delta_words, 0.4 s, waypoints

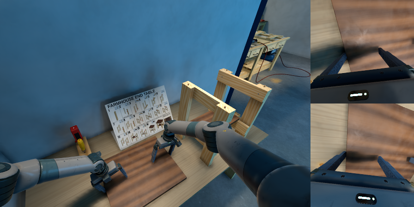R 43 891 579, -20 97 -12, -83 -23 -50, 128. L -231 893 413, 19 98 11, 84 -22 50, 128. Base. Head -18 37. Camera 923, 0 61 79, 100 0 0

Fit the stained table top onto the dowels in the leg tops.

R left 12 up 1 near 7 tipnear 1 tipleft 2 L right 14 up 2 away 8 tipaway 1 tipright 2 B500500500 E501500
